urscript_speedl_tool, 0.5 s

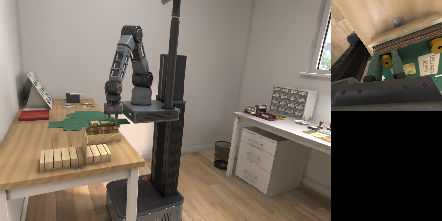R -259 355 1120, 0 100 -1, -96 0 -28, 22. Base. Camera 460, 2 23 97, 100 -8 0

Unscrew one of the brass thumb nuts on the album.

speedl(in_tool([0.000, 0.000, 0.000, 0.00, 0.00, -2.04]), a=5)
rq_move(255)
set_base([0.000, 0.000, 0.000])
